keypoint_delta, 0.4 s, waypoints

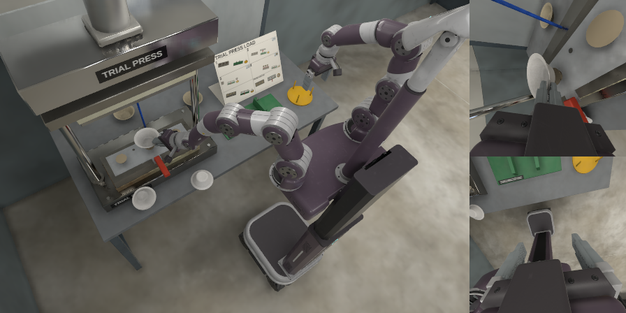R 396 942 946, 0 100 0, 82 0 57, 94. L -261 1175 775, -73 60 33, 55 80 -24, 7. Base. Camera 2209, 6 85 52, 100 -7 0

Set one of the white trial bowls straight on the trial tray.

R500500500499500499499500499 L503518497492488504501499500 B500499500
